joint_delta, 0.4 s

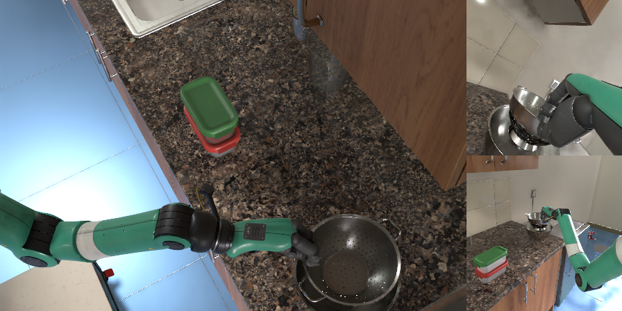R joints 38 25 99 3 -53 -2, 707 -449 188, 45 -32 -83, 68 -49 55, 0, tips 22 50 152, 32 68 154, 5 69 155. Camera 442 -855 1385, 18 48 -86, 88 -47 -8

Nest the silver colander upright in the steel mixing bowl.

R501483464507536502501t503526489i498482492m501490495
